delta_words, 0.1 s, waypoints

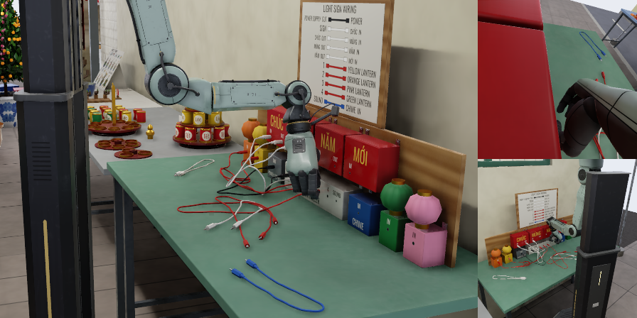R 214 484 1657, 29 91 30, -18 36 -92, 9, tips 22 36 129, 24 76 130, 8 53 89, -13 48 80. Base. Camera 546, 0 23 97, 100 -2 0

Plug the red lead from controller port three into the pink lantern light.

R left 29 down 7 near 33 tipaway 1 cw 23 tipright 1 open 1t500500500i500500500m500500500r499500500 B500500500
